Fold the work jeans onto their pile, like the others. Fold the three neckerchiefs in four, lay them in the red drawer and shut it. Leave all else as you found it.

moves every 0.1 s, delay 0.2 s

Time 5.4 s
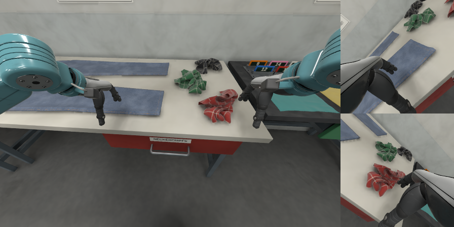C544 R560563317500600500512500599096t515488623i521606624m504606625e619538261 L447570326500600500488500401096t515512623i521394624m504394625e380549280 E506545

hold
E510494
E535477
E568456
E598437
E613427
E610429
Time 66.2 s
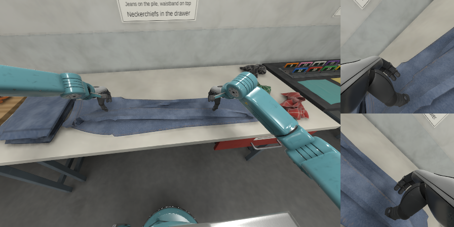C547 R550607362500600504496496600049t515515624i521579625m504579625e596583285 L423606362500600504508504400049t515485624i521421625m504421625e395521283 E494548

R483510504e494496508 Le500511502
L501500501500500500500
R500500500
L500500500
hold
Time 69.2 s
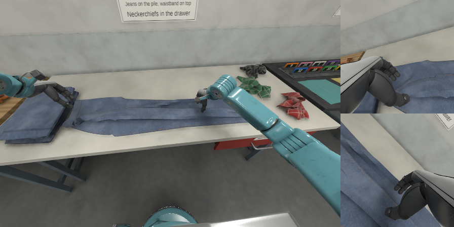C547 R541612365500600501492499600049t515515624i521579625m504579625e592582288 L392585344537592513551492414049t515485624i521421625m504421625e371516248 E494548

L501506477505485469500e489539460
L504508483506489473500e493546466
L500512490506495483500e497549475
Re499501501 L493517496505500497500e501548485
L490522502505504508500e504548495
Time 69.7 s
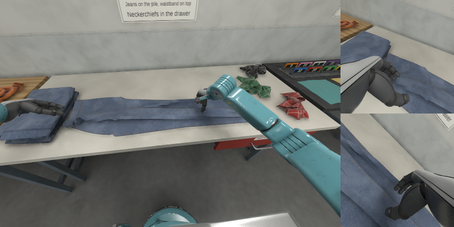C547 R541612365500600501492499600049t515515624i521579625m504579625e592582288 L390586332572560535562467429049t515485624i521421625m504421625e363535226 E494548

L495523509505508512500e507547504
L501527512503509513500e510546513
L509526517501510514500e513543521
L515526521499511515500e515538528
L520523524497512515500e517532534
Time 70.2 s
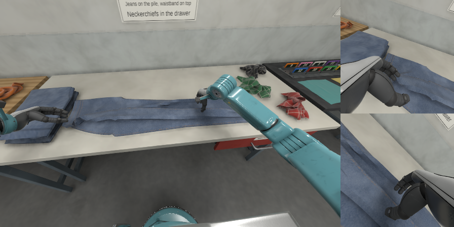C547 R541612365500600501492499600049t515515624i521579625m504579625e592582288 L387597334569563534558478422049t515485624i521421625m504421625e366560225 E494548

L524519525496512515500e518526539
L526513526495512515500e520520542
L528506527495513516500e521514544
L530500528496513517500e522507544
L530495527497512517500e522502543
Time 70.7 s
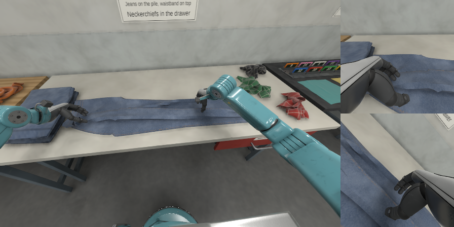C547 R541612365500600501492499600049t515515624i521579625m504579625e592582288 L399609346554583514542488410049t515485624i521421625m504421625e377577248 E494548

L530490525497512517500e522498541
L530487523498512516500e522495538
L530486522499511516500
L530485519500511515500
L529486517501510514500
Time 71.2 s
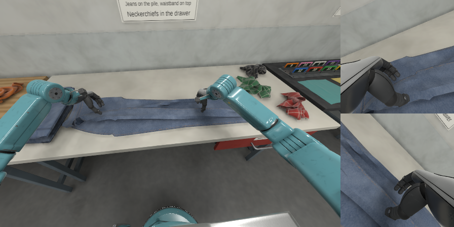C547 R541612365500600501492499600049t515515624i521579625m504579625e592582288 L413606358531595501526493404049t515485624i521421625m504421625e387576265 E494548

L527486515501509513500
L523488512501508511500
L519489509501507509500
L513492506501505507500
L507496504
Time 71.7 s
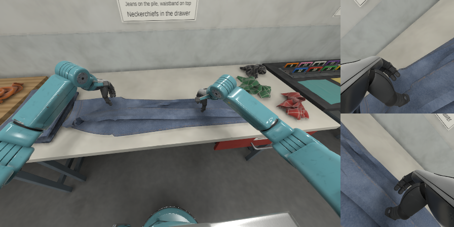C547 R541612365500600501492499600049t515515624i521579625m504579625e592582288 L426599366507600499509498400049t515485624i521421625m504421625e397571278 E494548

L503499502501501501500
hold
hold
hold
R498501502 L501512500
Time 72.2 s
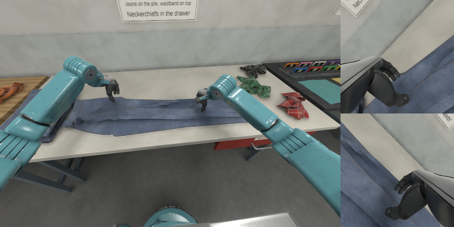C547 R541612365500600501492499600049t515515624i521579625m504579625e592582288 L430597368500600500505500400049t515485624i521421625m504421625e400570281 E494548

R497503504499499500500 L501524501
R495505506 L502535502
R496507506499499500500 L502537503
R497508503 L502533501
R498508501500499501500 L501526501
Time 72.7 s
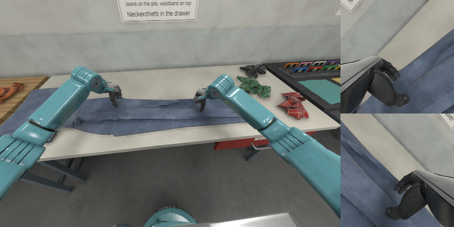C547 R539614367500600500491500600049t515515624i521579625m504579625e590582290 L431610369500600500505500400049t515485624i521421625m504421625e402575279 E494548

R499510501 L501521500
R500511501500500500500 L500518500
R500512500 L500513500
R500511499 L500509500
R500509500 L501506500
